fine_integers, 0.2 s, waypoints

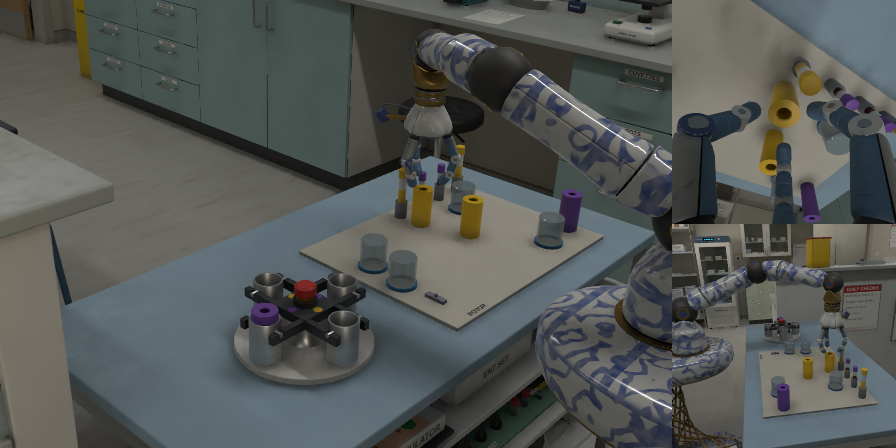R 631 -140 114, -1 0 -100, 0 -100 0, 54, tips 0 -35 146, 30 18 147, -30 17 147. Base. Camera -310 1124 764, 61 -66 -44, -72 -69 3
63086,-13954,11411,-31409,49,127,5398,0,-3524,14631,3022,1761,14683,-3017,1725,14673,0,0,0

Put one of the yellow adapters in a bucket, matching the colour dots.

63123,-13945,11334,-31433,46,70,5382,0,-3533,14630,2999,1728,14683,-2980,1777,14667,5,-10,-4
